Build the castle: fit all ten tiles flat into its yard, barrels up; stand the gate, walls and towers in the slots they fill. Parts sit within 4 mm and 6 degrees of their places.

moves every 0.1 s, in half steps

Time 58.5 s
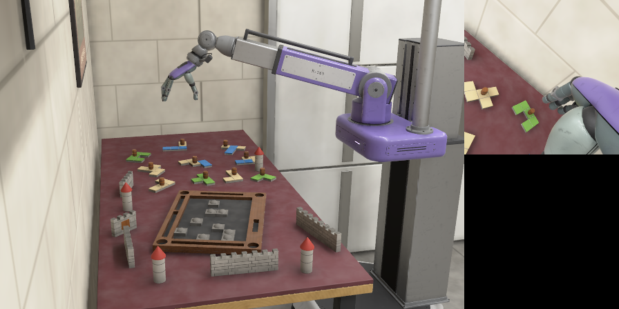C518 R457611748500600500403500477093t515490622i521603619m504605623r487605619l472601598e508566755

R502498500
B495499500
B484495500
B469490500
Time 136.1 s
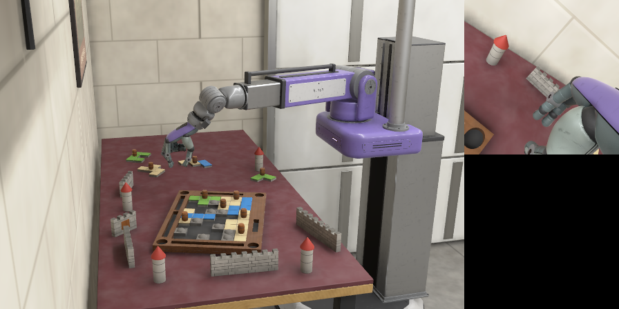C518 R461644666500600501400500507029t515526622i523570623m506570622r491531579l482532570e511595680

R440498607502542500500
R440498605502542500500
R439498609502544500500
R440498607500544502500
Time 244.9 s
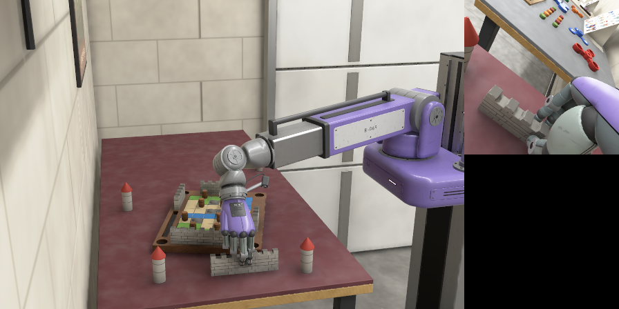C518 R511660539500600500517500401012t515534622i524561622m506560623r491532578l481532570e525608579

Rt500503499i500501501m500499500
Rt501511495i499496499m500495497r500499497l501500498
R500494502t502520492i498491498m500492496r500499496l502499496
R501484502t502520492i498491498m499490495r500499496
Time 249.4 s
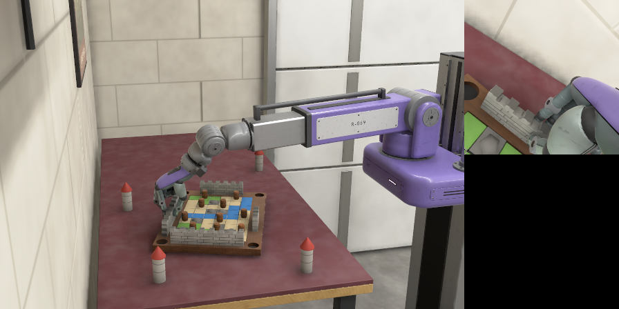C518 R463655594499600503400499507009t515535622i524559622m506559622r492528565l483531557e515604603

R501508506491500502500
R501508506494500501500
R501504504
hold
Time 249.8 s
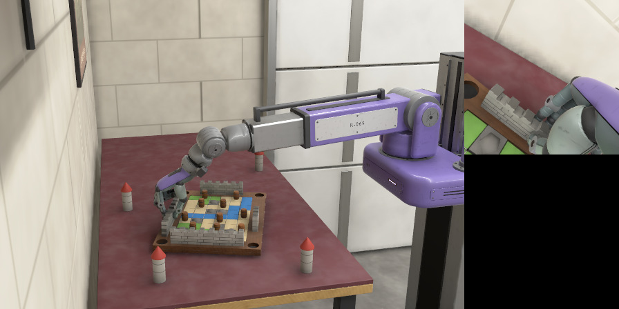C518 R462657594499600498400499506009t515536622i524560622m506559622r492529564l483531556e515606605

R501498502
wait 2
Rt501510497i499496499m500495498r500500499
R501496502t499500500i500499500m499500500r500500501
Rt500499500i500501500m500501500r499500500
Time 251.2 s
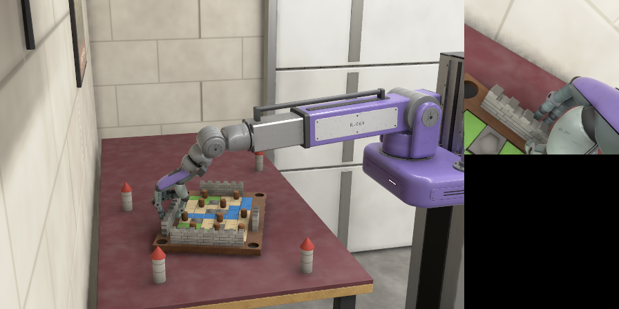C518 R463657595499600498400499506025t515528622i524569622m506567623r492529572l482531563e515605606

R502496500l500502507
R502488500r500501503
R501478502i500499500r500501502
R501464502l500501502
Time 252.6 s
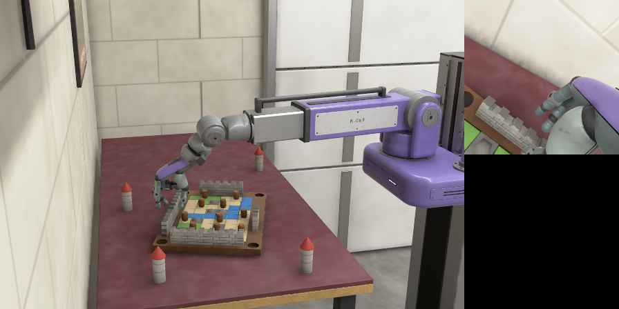C518 R463649595499600498400499506041t515514624i522584623m505556616r491532579l482532571e515599606

Rt500472498i493525495m500478473
Rt500481497m501485477
Rm501493487
Rm501497492
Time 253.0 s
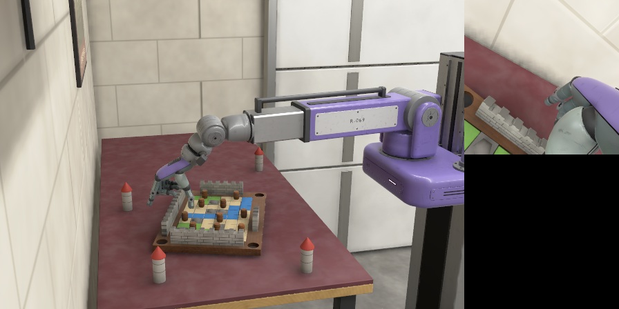C518 R463649595499600498400499506064t515491622i516603619m506537590r491532579l482532571e515599606

hold
R501494496t500504500i499497501
R501486486500498500500t500507500i499494502
R501480469500494500500t500510500i499491502
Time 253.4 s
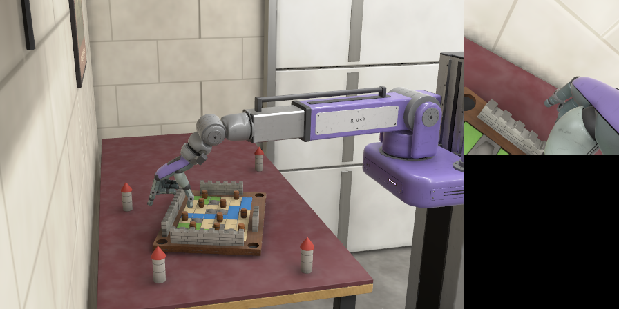C518 R463648593499600498400499505058t515495622i515599620m506537587r491532579l482532571e515598604

R502476449500490500500t500511500i500490503
R501476428500488500500t500511500i500490502
R501474410500488500500t500512500
R501472402500488500500t500510500i500492501
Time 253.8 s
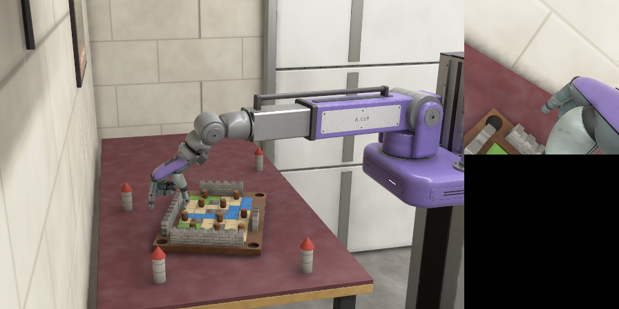C518 R462643577499600499400499497039t515508622i515588622m506537587r491532579l482532571e514595594

R502474398500488500500t500508500i500491501
R500478395500488500500t500506500i500490501
R500480395500488500500t500504500i500493500
R500482395500488500500t500504500i500498500
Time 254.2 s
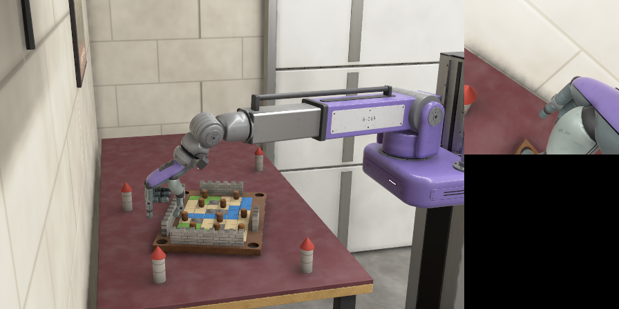C518 R462639555499600500401499489026t515516622i515577623m506537587r491532579l482532571e512591577

R502486396500486500500t500504500
R501492400500486500500t500499500i500499500
R500498412498488500500t500501500
R502508431498490500500t500501500
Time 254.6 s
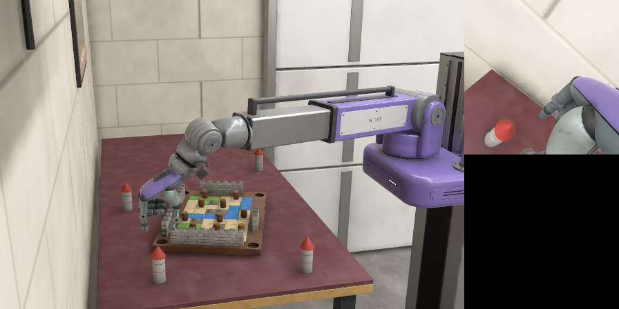C518 R462638535500600500402500480024t515517622i515577623m506537587r491532579l482532571e510589560

R501516453500492500500
R502516474500494500500
R502508490
R502500500
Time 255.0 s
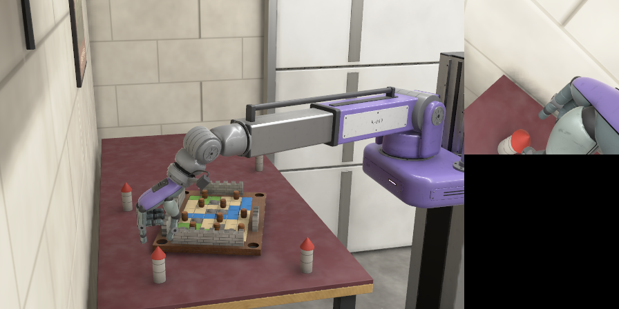C518 R462641530500600500403500477023t515519622i515577623m506537587r491532579l482532571e509592555

hold
hold
hold
R501520504
R501542504
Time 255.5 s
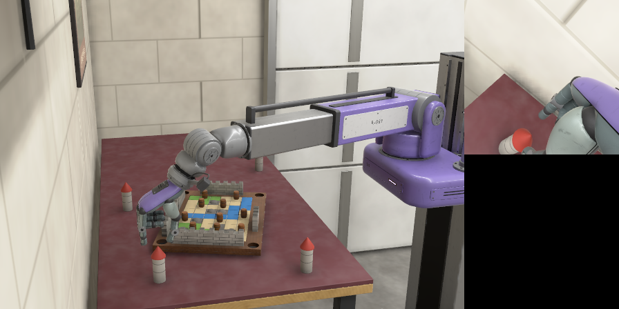C518 R462643530500600500403500477023t515519622i515577623m506537587r491532579l482532571e509593555

R501544502
R501530502
R501526502
R501526502t500501500i500496500
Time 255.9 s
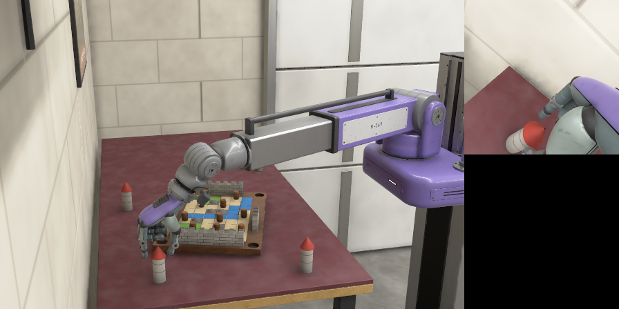C518 R462652530500600500403500477023t515519622i515576623m506537587r491532579l482532571e509600555

R501520502t500504500i500493500
R501514502i500493500
Rt500505500i500493500
R501502502t500505500i500493499
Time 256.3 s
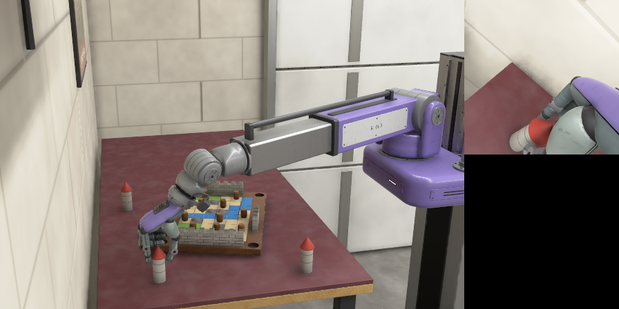C518 R462655530500600500403500477014t515523622i515568623m506537587r491532579l482532571e509603555

Rt500505500i500493499
Rt500502500i500498500
Rt500505498i500497499m500499499r500499499l500500499
Rt501510497i501491499m500498496r500499496l501500497
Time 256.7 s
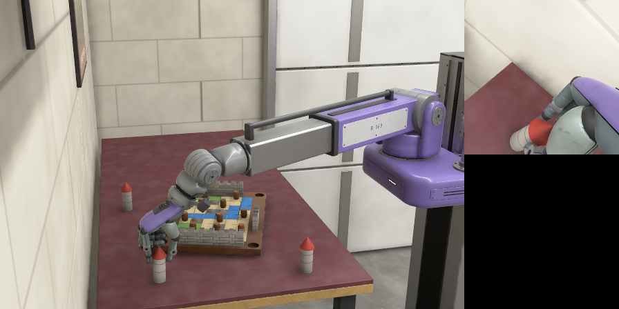C518 R462655530500600500403500477012t515525622i515566623m506537587r491532579l482532570e509603555

Rt501514495i502486497l502499496
Rt501513496m500498496r500499496l502499496
Rt501514496i502487497m500498496r500499496l502499496
R501492502t501512497i501490498m500498496r500499496l501499496
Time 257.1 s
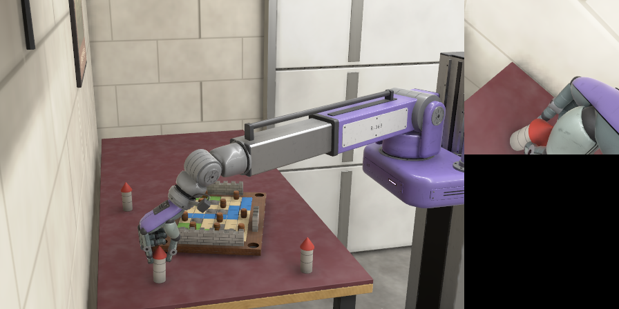C518 R462655530500600500403500477008t515525622i516564622m506534581r492530574l484531565e509603555

R501484502t501511497i501491498m500499496r500499496l501499496
R500472508498496500500t501510498i501492499m500499496r500499496l501499496
R500460518496492499500m500499496r500499496
R497448538495486497500t501509498i501493499m500499496r500499496l500500498
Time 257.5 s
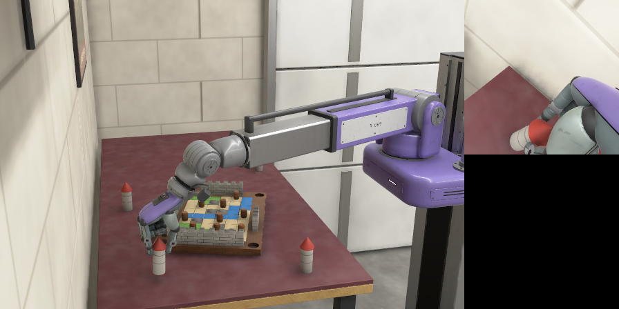C518 R462649532501600499404500473008t515525622i516564622m506532577r492529570l484530560e509600557

R493442562491478496500m501499496r500499496
R491444580489474493500i501494499m501500496r500499496l500501499
R489448590489474493500t501509498
R490456594489474493500r500500497
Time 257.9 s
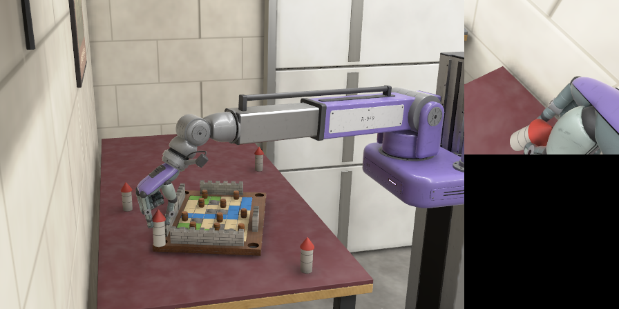C518 R460638548505600492410502457009t515525622i516564622m507532572r492528567l483530558e504590576

R489466598489472493500
R490488596490470491500
R487516587490470489500
R491538566492476490500
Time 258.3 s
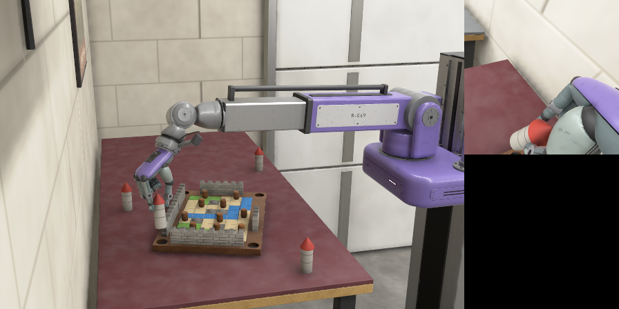C518 R458638566513598487421503439009t515524622i516564622m507532572r492528566l483530558e497589598

R495550540495486495500
R500546516499494498500
R503534507
R501518502
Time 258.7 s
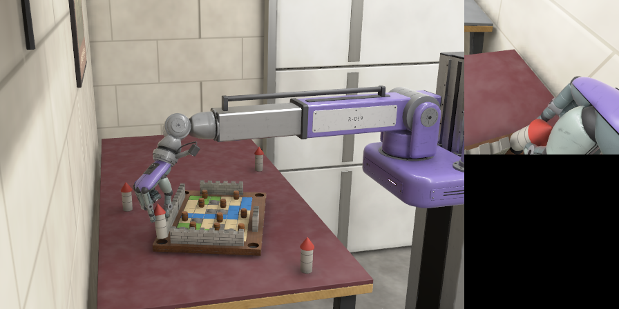C518 R458647569516598487424504436009t515524622i516564622m507532572r492528566l483530558e493597604

Rt502509498i501495499r500501499
hold
Ri500495499
Rt501509498r499501498
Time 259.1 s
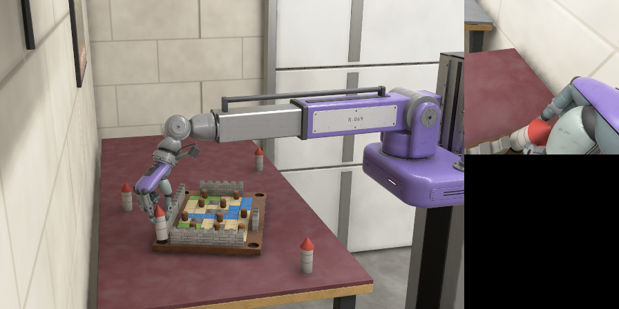C518 R458647569516598487423504436009t516524622i516564622m507532572r492529566l483531558e493598603

R501498502
R500502500502500499500
R498508500504500499500
R500508500
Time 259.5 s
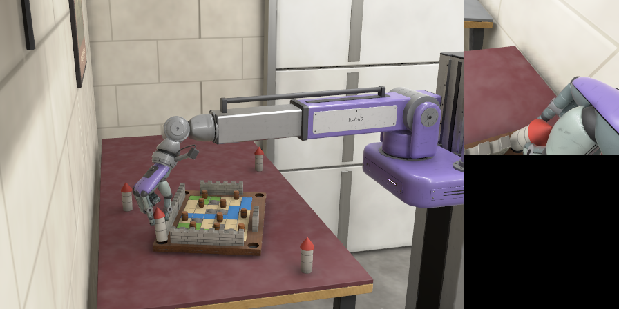C518 R457648569516598488424505436009t516524622i515564622m507532572r492529566l483531558e492598603

R501506502
R498502508
R496500509502500500500
R499500504507500506500
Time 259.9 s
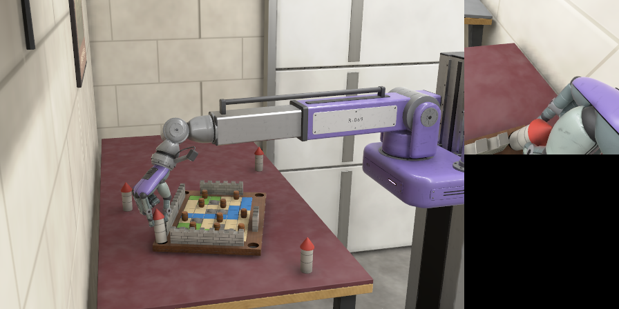C518 R457650570516598490423506436009t516524622i515564622m507532572r492529566l483531558e492599603

R507502496514500511500
R513504489517500514500
R513504487519500515500
R511506490515500514500
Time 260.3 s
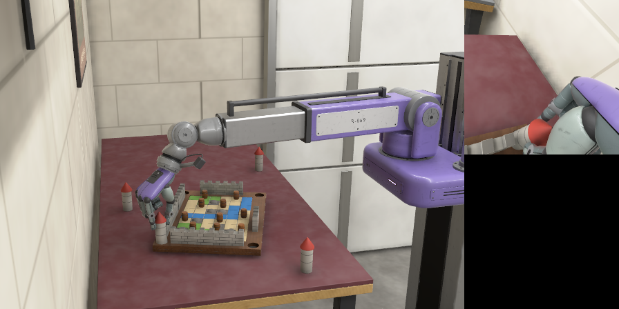C518 R458651568508600500423506436009t516524622i515564622m507532572r492529566l483531558e497599597

R508504492510500511500
R507502497505500505500
hold
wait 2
Rt500505499i500497500r500500499l500500501
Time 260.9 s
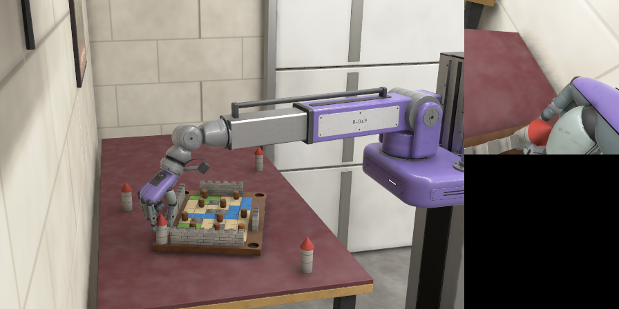C518 R459652567503600505423506437010t516523622i515565623m507532572r492529566l483531557e500600594

R501498502t500499500i500501500r500500499l500500499
Rr499500500l501500500
Rt500499500r499500500l501500500
Rt500499500i500501500r500500501
Rt500499500r501500500
Rt500495500i499506501m500500501l500500501
Rt500493500i500511500m500500505r500500504l499501504
Rt500495500m499502511r499501507l500500505
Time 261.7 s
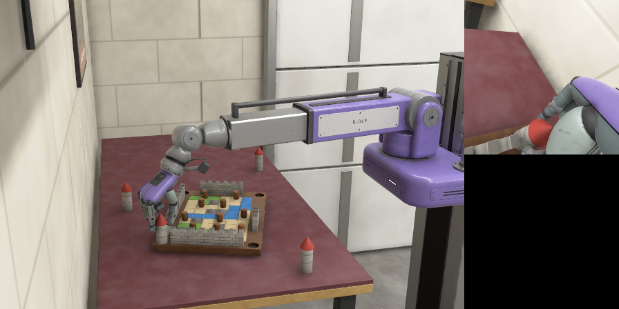C518 R459652567503600505423506437020t515518622i515573623m507532575r492529568l482531560e500600594

Rt500499500i500506500r499501506l500501509
Rt500502500r499502507l500501509
Rm500502504r500501504
Rm500501503r500501503l500501505
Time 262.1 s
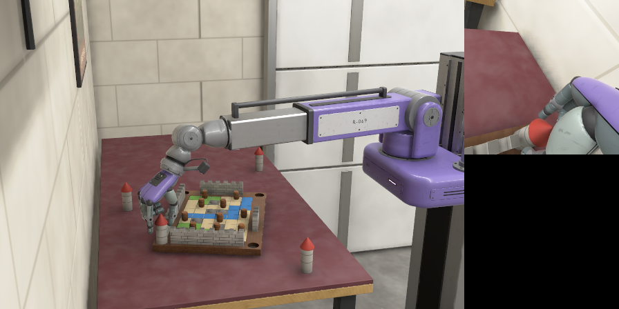C518 R459652567503600505423506437022t515519622i515576623m507535584r491531577l482532568e500600594

R501494502m500501503r500500501
R501482502m500501502l500501502
R501466502
R500446502
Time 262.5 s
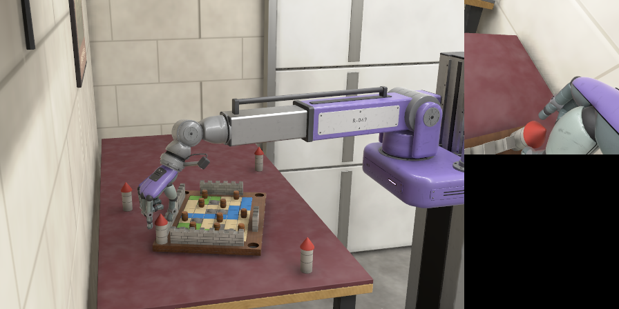C518 R459648567503600505423506437022t515519622i515576623m507536586r491531578l482532570e500597594

R498430508
R483430537500504500500
R464444572498508501500
R453462596498508501500
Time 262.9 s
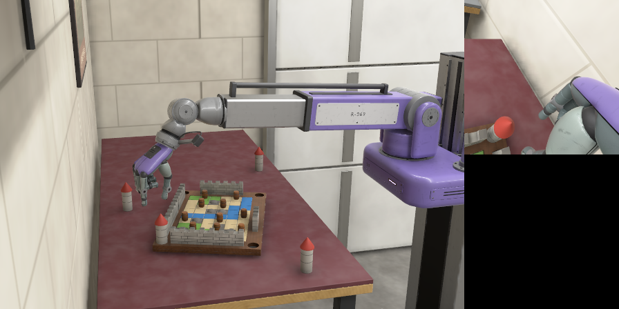C518 R454635576503600504421505439022t515519622i515576623m507536587r491531578l482532570e497587600

R448476605498508501500
R448488607498508501500
R446494608498508501500
R448498607500508502500
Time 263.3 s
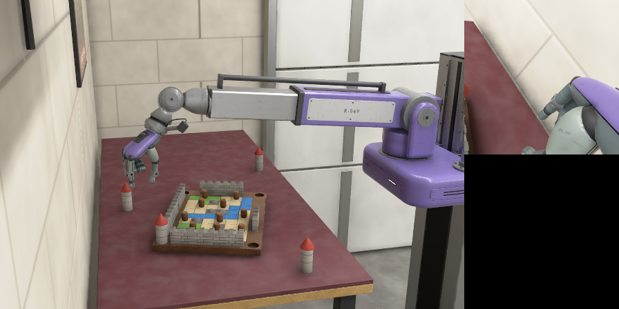C518 R443633598503600502417503444022t515519622i515576623m507536587r491531578l482532570e489584617

R448502607500510502500
R448506607499510504500
R449510603497508503500
R455516594500508502500
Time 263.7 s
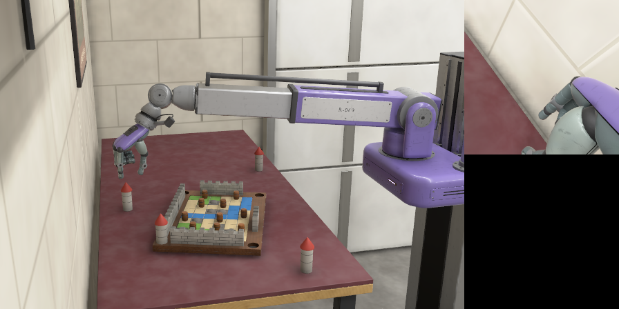C518 R432635619501600500414501449022t515519622i515576623m507536587r491531578l482532570e480586635

R461520579500508502500
R472526559500506502500
R483528539500504502500
R493518519
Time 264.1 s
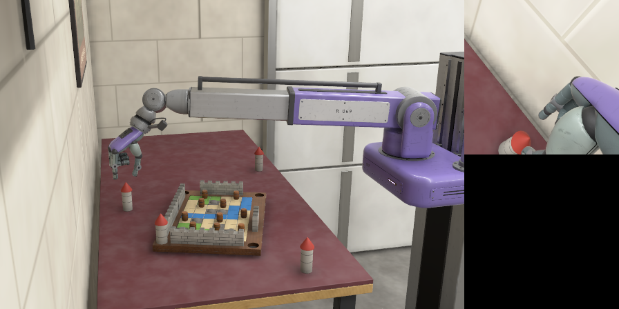C518 R427640629501600500412500452022t515519622i515576623m507536587r491531578l482532570e474591646

hold
hold
hold
hold
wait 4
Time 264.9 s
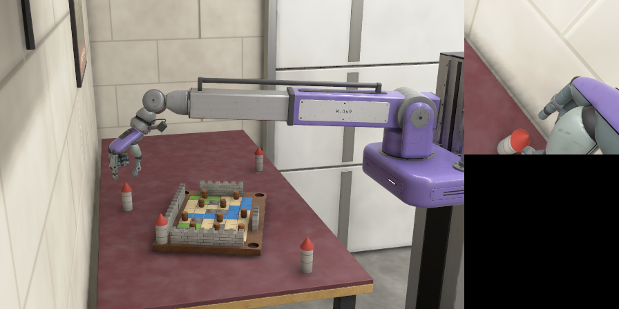C518 R426641630500600500412500452022t515519622i515576623m507536587r491531578l482532570e474592646

R502520499
R502542499
R502544500
R501530502
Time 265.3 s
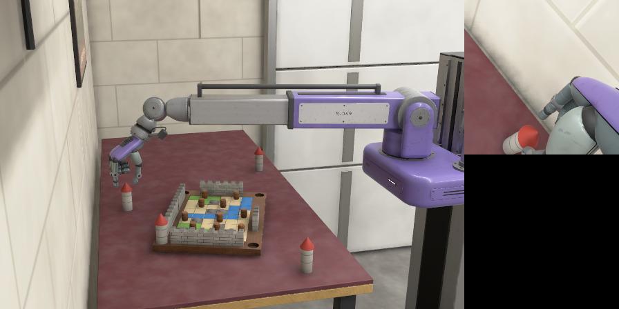C518 R426648630500600500412500452022t515519622i515576623m507536587r491531578l482532570e474597646

R501526502
R502526500t500502500i500496500
R502520500t500505500i500492500
R502514500i500492500
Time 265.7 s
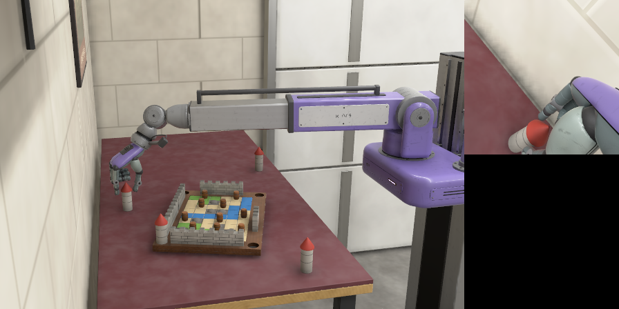C518 R426653630500600500412500452019t516520622i515573623m507536587r491531578l482532570e474602646

R502508500t499505500i500492500
Rt499504499i500493499
Rt500505499i501494499
Rt500502499i500498500
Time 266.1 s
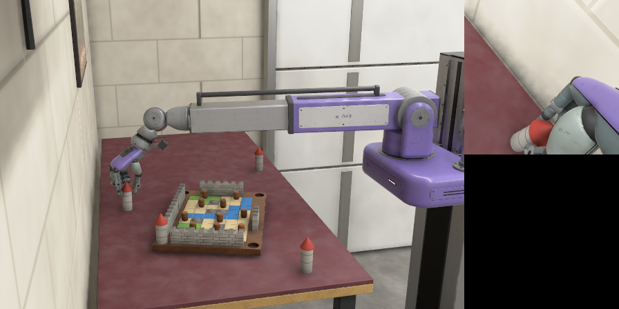C518 R426655630500600500412500452011t515524622i515565623m507536587r491531578l482532570e474603646

Rt501508498i501494499m500500498r500499498l501500499
R501498502t501512497i501488498m500498496r500499496l501499496
Rt501514496i502486497m500498496l502499496
Rm500498496r500499496l502499496
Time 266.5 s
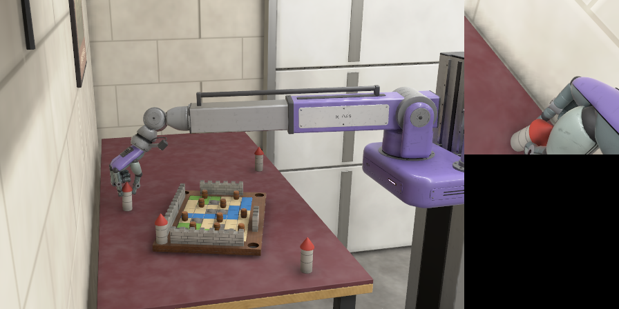C518 R426655630500600500412500452009t515525622i515564622m507535583r491531576l483531567e474603646

Rt502515496i502487497m500498496r500499496l502500496
R502492500t502513497i502489498m500498496r500499496l501499496
R502482500t501512497i501490498m500499496r500499496l501499496
R509468504498502500500t501511497i501491498m500499496r500499496l500499496
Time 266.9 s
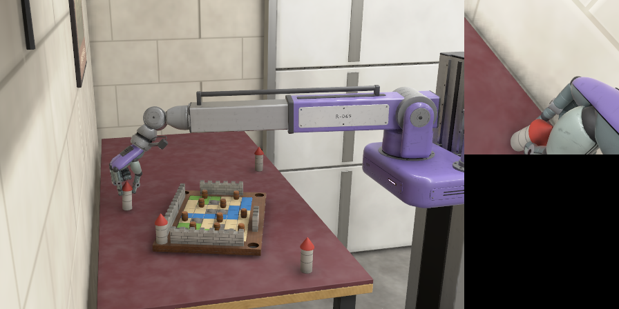C518 R426653630500600500412500452008t515525622i516563622m507533579r492529572l484530562e474602646

R522452511497502497500t501510497i501492498m500499496r500499496
R542440522495502497500t501510498i501493499m500499496r500499496
R562432535491502494500m500499496r500499496l500501499
R578432543490504491500i501494499m500500497r500500496l500501499
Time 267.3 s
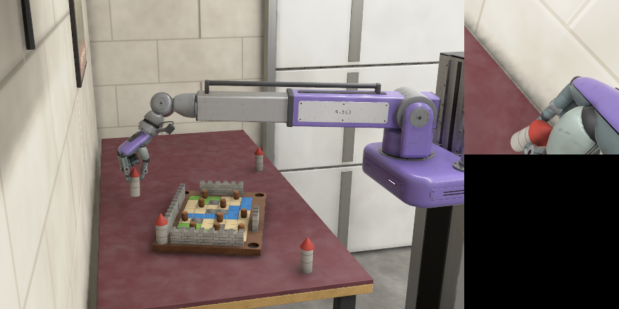C518 R432644633502600498412500453008t515524622i516563622m507532575r492528568l483530559e481593651

R587438547490504491500t502510498
R595450551492504492500m500501498
R598464554490504491500
R596490554490504491500
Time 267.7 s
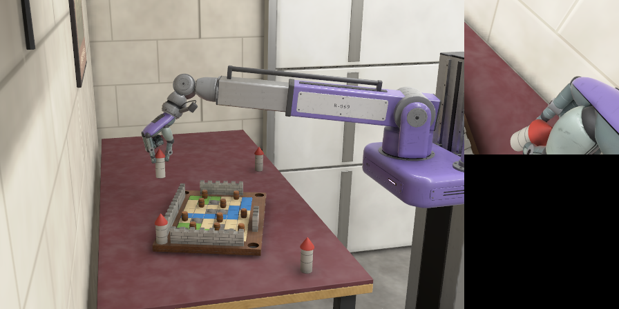C518 R452632643507599490410502456008t516524622i516563622m507532571r492528566l483531557e497585661

R585528549490504491500
R563554536492502492500
R534564520
R515558508497500495500
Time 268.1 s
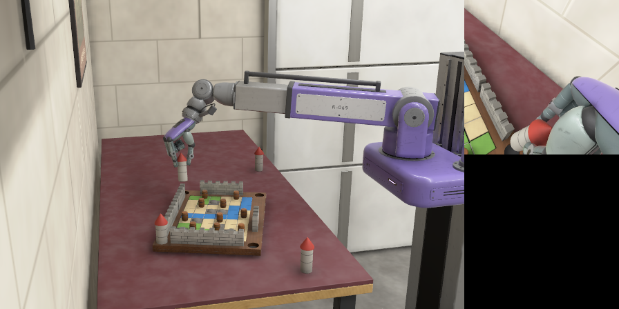C518 R466641650511598484409503458009t516524622i516563622m507532571r492528566l483531557e508593669

R505542503m500500501r500501498l501500502
R502524500
hold
R502500500
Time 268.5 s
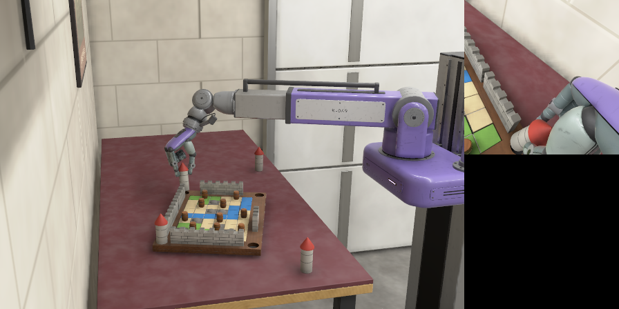C518 R466647651513598483409504458009t516524622i516564622m507532572r492529566l483531558e508598669

hold
hold
R500504500
R498508500500498498500
R500510500
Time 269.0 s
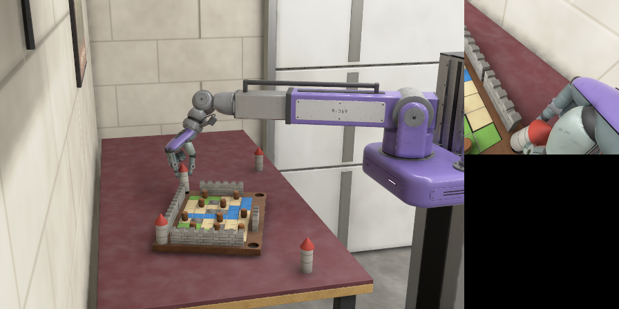C518 R466648651513598483409505458009t516524622i516564622m507532572r492529566l483531558e508598669

R500508502500500498500
R499504506
R498500510502500500500
R501500502509500504500
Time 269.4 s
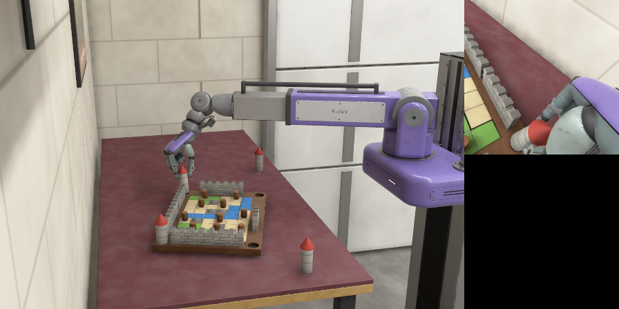C518 R466650652514598484410506457009t516524622i516564622m507532572r492529566l483531558e507599670

R506502493517500508500
R508504485520500509500
R508506483520500509500
R508506485519500509500
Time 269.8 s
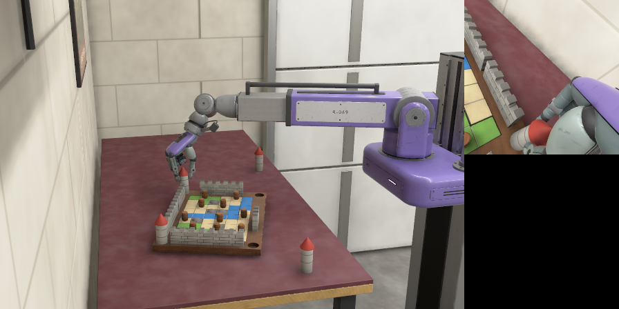C518 R466651650509600496409506458009t516524622i516564622m507532572r492529566l483531558e510599663

R507506489513500507500
R505504495507500504500
hold
hold
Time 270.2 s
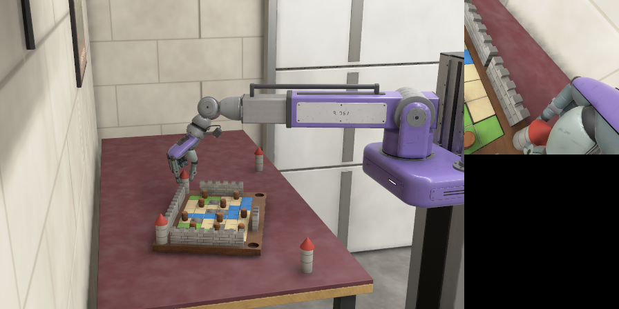C518 R467652649506600503409506459009t516524622i516564622m507532572r492529566l483531558e513600659

hold
Rt500505499i500497500r500500499l500500501
R502498500t501500500i500501500r500500499l501500500
Rt500499500r499500500l501500500
Rr499500500l501500500
Rt500499500i500501500r500500499l500500501
Rt500499500r500500499
Rt500495500i499506501m500500501r501500500
